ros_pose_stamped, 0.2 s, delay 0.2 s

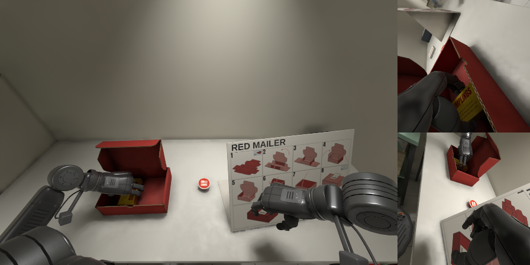R 304 -74 953, 1 0 -100, 18 98 1, 29, tips 15 16 124, 15 77 125, 6 43 74, -9 40 66, -21 39 60. L 261 398 845, 31 13 -94, -40 92 0, 53, tips 15 -12 124, 24 -80 125, 6 -80 125, -10 -42 56, -22 -42 51. Base. Head 22 38. Camera 90 34 1392, 71 30 -64, 38 -93 -1
right_pose: {position: {x: 0.3037, y: -0.0735, z: 0.9525}, orientation: {x: 0.088, y: 0.996, z: 0.002, w: 0.003}}
right_gripper: {position: 0.0288}
right_thumb: {thumb_x: 0.0151, thumb_y: 0.0163, thumb_z: 0.1241}
right_index: {index_x: 0.0148, index_y: 0.0770, index_z: 0.1250}
right_middle: {middle_x: 0.0062, middle_y: 0.0433, middle_z: 0.0744}
right_ring: {ring_x: -0.0095, ring_y: 0.0398, ring_z: 0.0660}
right_little: {little_x: -0.0213, little_y: 0.0387, little_z: 0.0597}
left_pose: {position: {x: 0.2606, y: 0.3979, z: 0.8446}, orientation: {x: -0.202, y: 0.964, z: 0.034, w: 0.170}}
left_gripper: {position: 0.0530}
left_thumb: {thumb_x: 0.0151, thumb_y: -0.0118, thumb_z: 0.1243}
left_index: {index_x: 0.0235, index_y: -0.0796, index_z: 0.1251}
left_middle: {middle_x: 0.0061, middle_y: -0.0800, middle_z: 0.1251}
left_ring: {ring_x: -0.0104, ring_y: -0.0419, ring_z: 0.0563}
left_little: {little_x: -0.0218, little_y: -0.0418, little_z: 0.0514}
base: {forward: 0.0000, left: 0.0000, turn_left: 0.000}
head: {pan: 0.386, tilt: 0.661}

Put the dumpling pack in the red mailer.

right_gripper: {position: 0.0286}
right_thumb: {thumb_x: 0.0152, thumb_y: 0.0161, thumb_z: 0.1241}
right_middle: {middle_x: 0.0062, middle_y: 0.0434, middle_z: 0.0748}
right_ring: {ring_x: -0.0095, ring_y: 0.0399, ring_z: 0.0660}
right_little: {little_x: -0.0212, little_y: 0.0386, little_z: 0.0596}
left_pose: {position: {x: 0.2607, y: 0.3982, z: 0.8429}, orientation: {x: -0.202, y: 0.964, z: 0.034, w: 0.170}}
left_gripper: {position: 0.0562}
left_thumb: {thumb_x: 0.0148, thumb_y: -0.0098, thumb_z: 0.1243}
left_index: {index_x: 0.0237, index_y: -0.0815, index_z: 0.1252}
left_middle: {middle_x: 0.0061, middle_y: -0.0819, middle_z: 0.1252}
left_ring: {ring_x: -0.0106, ring_y: -0.0421, ring_z: 0.0561}
left_little: {little_x: -0.0214, little_y: -0.0418, little_z: 0.0513}
base: {forward: -0.0002, left: 0.0000, turn_left: 0.000}
